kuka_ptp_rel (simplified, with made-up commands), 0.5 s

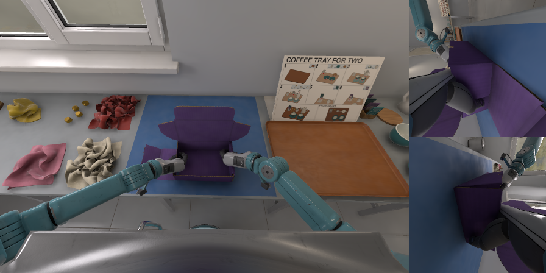R joints 4 23 -31 98 43 -32 -87, 442 -107 809, 72 0 -69, 1 100 1, 7, tips 15 35 125, 21 57 125, 4 57 126. L joints 18 40 -61 100 6 -15 -33, 425 111 807, 77 -1 -64, 1 100 0, 0, tips 12 -40 123, 21 -51 125, 2 -52 124. Torso joints 383. Base. Head 0 56. Camera 112 0 1427, 56 0 -83, 0 -100 0

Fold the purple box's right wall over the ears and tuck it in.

R: PTP_REL {A1 0.20, A2 -0.06, A3 -0.08, A4 -0.28, A5 -0.13, A6 -0.27, A7 -0.01}
R: GRIP(0.0)
R: SET_thumb({thumb_x 4.5, thumb_y 28.1, thumb_z -14.5})
R: SET_index({index_x -0.6, index_y -19.1, index_z -9.4})
R: SET_middle({middle_x 0.5, middle_y -10.9, middle_z -5.3})
